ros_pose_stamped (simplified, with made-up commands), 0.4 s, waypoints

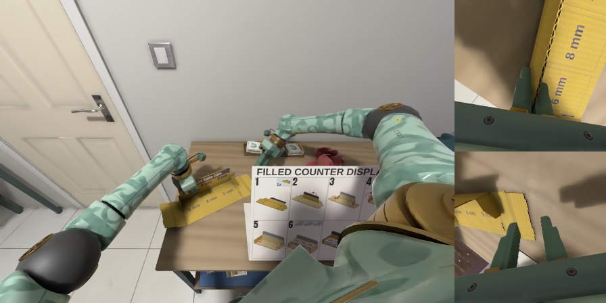R 455 -420 62, 4 55 -83, -7 -83 -56, 28. L 514 -127 39, -1 -19 -98, -100 9 -1, 1. Base. Head -33 42. Camera 144 -46 562, 63 -41 -67, -54 -84 0
right_pose: {position: {x: 0.4554, y: -0.4202, z: 0.0616}, orientation: {x: -0.956, y: 0.040, z: -0.009, w: 0.290}}
right_gripper: {position: 0.0283}
left_pose: {position: {x: 0.5140, y: -0.1269, z: 0.0386}, orientation: {x: 0.671, y: -0.736, z: 0.066, w: 0.066}}
left_gripper: {position: 0.0013}
base: {forward: 0.0000, left: 0.0000, turn_left: 0.000}
head: {pan: -0.574, tilt: 0.727}

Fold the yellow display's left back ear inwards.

right_pose: {position: {x: 0.4557, y: -0.4204, z: 0.0585}, orientation: {x: -0.956, y: 0.041, z: -0.010, w: 0.291}}
left_pose: {position: {x: 0.5135, y: -0.1267, z: 0.0386}, orientation: {x: 0.671, y: -0.735, z: 0.067, w: 0.065}}
left_gripper: {position: 0.0000}
base: {forward: 0.0000, left: 0.0000, turn_left: 0.001}
